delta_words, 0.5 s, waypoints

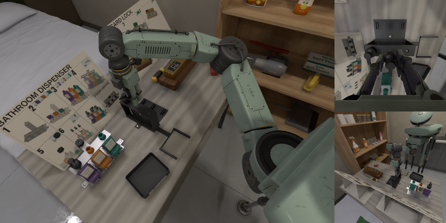R -180 547 436, 0 100 0, 84 0 -55, 29. Base. Camera 1509, -7 83 55, 100 9 0

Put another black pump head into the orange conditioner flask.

R left 17 up 84 near 22 ccw 9 close 6 B500500500
